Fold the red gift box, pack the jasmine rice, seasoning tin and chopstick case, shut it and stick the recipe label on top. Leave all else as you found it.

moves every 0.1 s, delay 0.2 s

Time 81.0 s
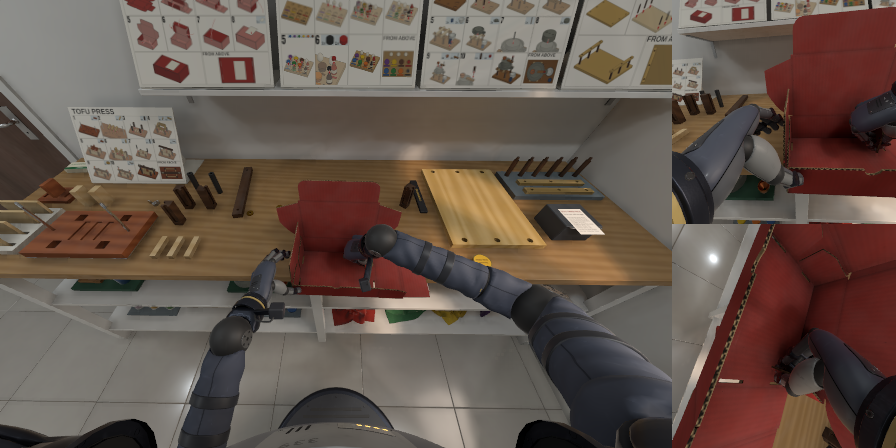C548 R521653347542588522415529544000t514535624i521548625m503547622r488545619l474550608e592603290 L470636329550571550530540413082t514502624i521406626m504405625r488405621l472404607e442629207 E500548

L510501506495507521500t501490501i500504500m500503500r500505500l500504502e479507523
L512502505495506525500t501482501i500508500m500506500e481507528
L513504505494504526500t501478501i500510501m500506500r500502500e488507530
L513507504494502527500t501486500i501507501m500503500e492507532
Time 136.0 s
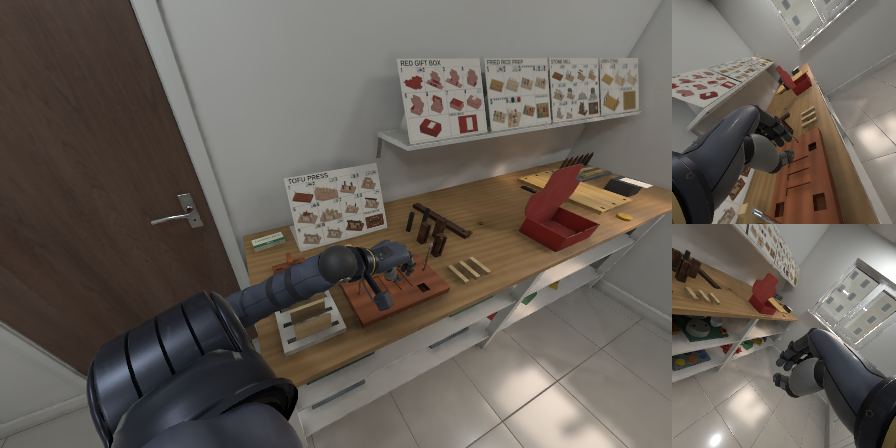C536 R622610256529588537555453569010t515534624i521559626m504559625r487560622l472562609e579620153 L541610347540588525425547454011t515466624i521440625m504440625r488440622l473438609e433617319 E548536

hold
L480499508496490500500t500509500i500491500m500491500r500491500l500492500
L459498517492480500500t500517500i500483500m500484500r500487500l500485500
L451499523490476499500t500524500i500477500m500483500r500482500l499479500
L452499526490475499500t500526500i500475500m500480501r500478500l499476498
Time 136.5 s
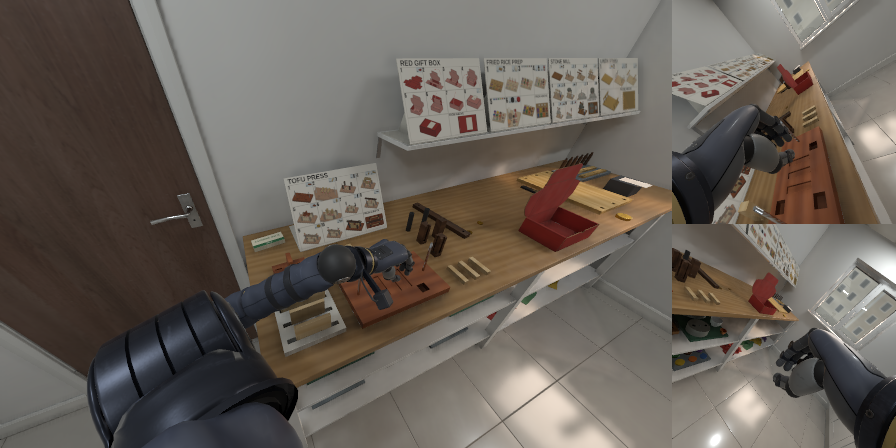C536 R622610255529588537555453569010t515534624i521559626m504559625r487560622l472562609e579620153 L535610350537589525430545445021t515471624i521435626m504435625r488435622l473433610e428617316 E548536

L453500526490475500500t500526500i500474500m500473500r500472500l500477495
L452499525490475500500t501519499i499485500m500477500r500481499l501484494
L450498522490475500500i500491499m500486499r500486499
L448497519490475501500l500496498
